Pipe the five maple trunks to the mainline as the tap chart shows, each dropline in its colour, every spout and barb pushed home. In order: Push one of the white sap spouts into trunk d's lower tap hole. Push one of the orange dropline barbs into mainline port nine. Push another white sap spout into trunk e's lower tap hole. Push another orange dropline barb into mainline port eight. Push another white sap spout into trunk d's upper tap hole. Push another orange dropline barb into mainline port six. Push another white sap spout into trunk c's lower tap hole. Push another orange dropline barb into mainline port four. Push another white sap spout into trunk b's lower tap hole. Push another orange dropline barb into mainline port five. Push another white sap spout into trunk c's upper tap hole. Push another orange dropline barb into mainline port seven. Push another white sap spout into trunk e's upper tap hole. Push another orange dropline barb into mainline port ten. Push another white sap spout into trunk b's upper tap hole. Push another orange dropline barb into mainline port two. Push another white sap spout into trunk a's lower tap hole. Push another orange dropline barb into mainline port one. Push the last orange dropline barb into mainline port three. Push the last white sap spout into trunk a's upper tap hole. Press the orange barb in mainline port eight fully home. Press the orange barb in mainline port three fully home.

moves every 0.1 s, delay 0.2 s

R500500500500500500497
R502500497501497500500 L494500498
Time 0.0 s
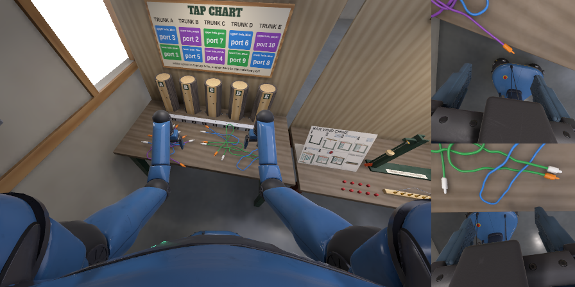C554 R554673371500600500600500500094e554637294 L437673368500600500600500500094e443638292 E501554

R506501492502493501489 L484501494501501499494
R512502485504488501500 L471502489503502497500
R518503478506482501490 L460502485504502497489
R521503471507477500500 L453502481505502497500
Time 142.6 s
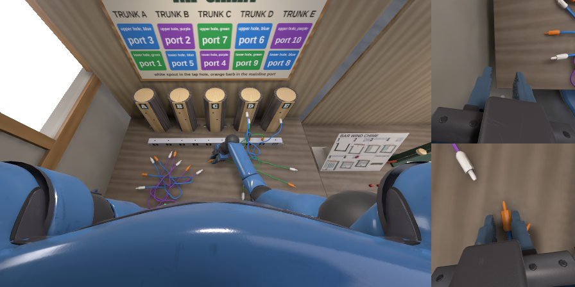C562 R493717332454587485469500595026e546647267 L362662275477584550592536483036e446650243 E500562

R499500504
hold
hold
hold
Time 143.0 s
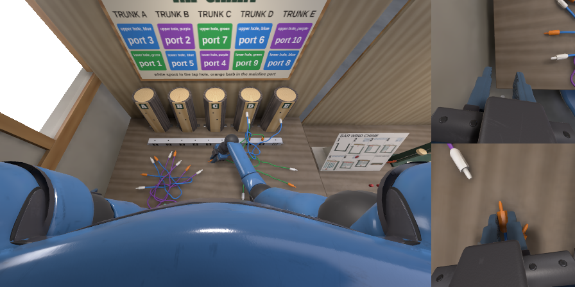C562 R493718334454588485469500595015e546647269 L362662275477584550592536483036e446650243 E500562

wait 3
R500490500
R500479500501500500500
R500470501504499500500
R501465501507496499500
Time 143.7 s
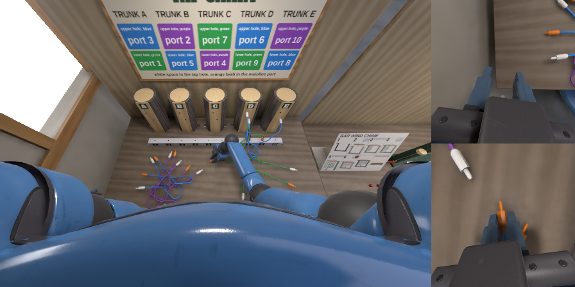C562 R493717333454588485469500595014e546647269 L362662275477584550592536483036e446650243 E500562

R502465503514491496500
R502468507522487494500
R503478509525486492500
R504487510525485491500
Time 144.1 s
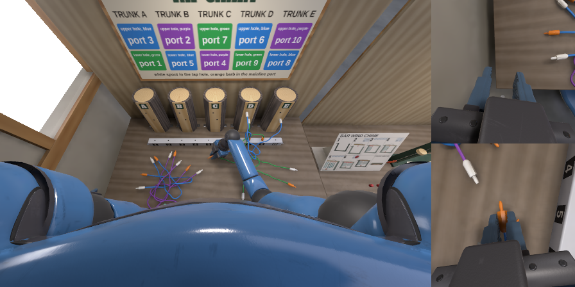C562 R494702335457590494463488592014e547648263 L362662275477584550592536483036e446650243 E500562

R504493511525485490500
R504494511525485488500
R504494511524485486500
R504494511524485485500
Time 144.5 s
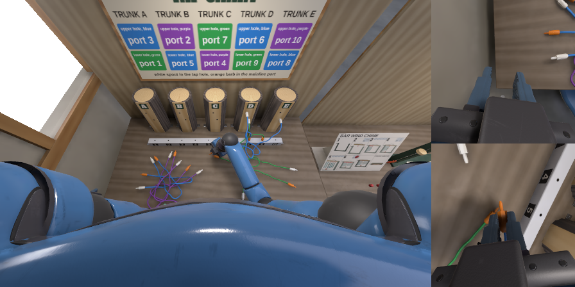C562 R495695339467592521441463572014e549650255 L362662275477584550592536483036e446650243 E500562

R504494510523486484500
R504493510522487483500
R504492510522487482500
R504493510521487481500
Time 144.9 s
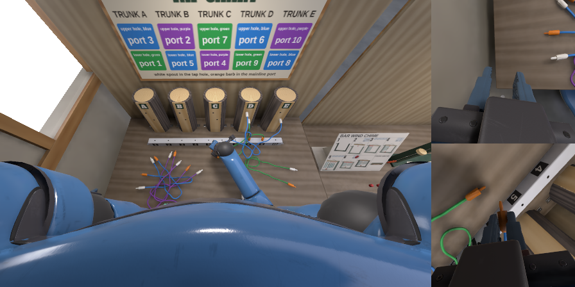C562 R497693344480586548419458540014e552650249 L362662275477584550592536483036e446650243 E500562

R504494511521489480500
R504496512520490480500
R503504515517491481500
R502513518514494484500
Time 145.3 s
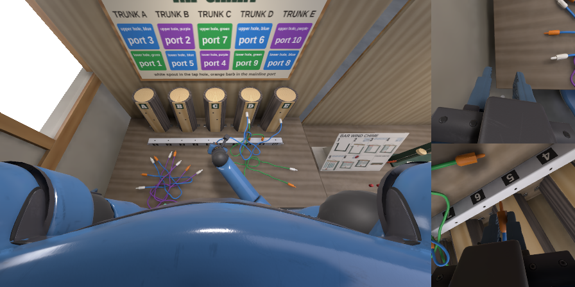C562 R498690349491570571404475512014e555650245 L362662275477584550592536483036e446650243 E500562

R501515516509496489500
R501513511505498494500
R501507506
hold
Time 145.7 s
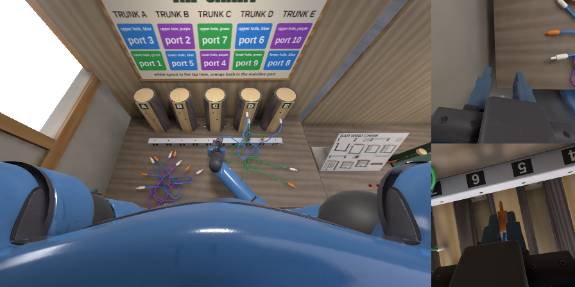C562 R499693355497556583400496499014e553650247 L362662275477584550592536483036e446650244 E500562

hold
hold
hold
hold
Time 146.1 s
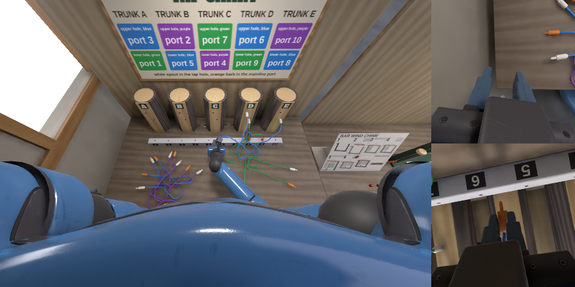C562 R499696357498553585400499498014e552650248 L362662275477584550592536483036e446650243 E500562

hold
hold
hold
hold
